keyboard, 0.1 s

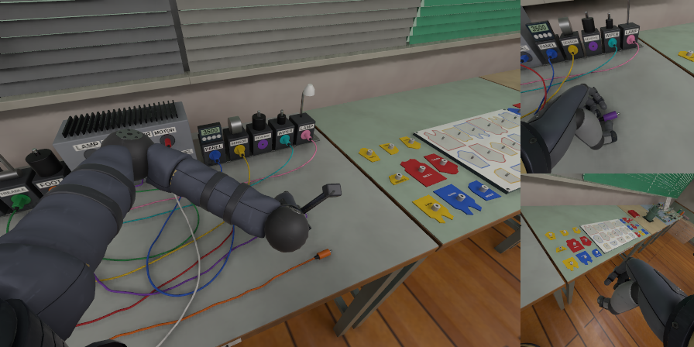R 488 206 143, -20 97 16, 64 1 77, 13, tips 15 27 125, 15 67 126, 7 43 74, -10 40 66, -22 39 60. L 101 486 365, 47 86 22, 42 0 -91, 13, tips 17 -27 106, 17 -67 108, 6 -44 74, -10 -40 66, -21 -40 60. Base. Head 20 43. Camera 1296, 0 68 74, 100 0 0

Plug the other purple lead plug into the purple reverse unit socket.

R> x1 L> f3 x1
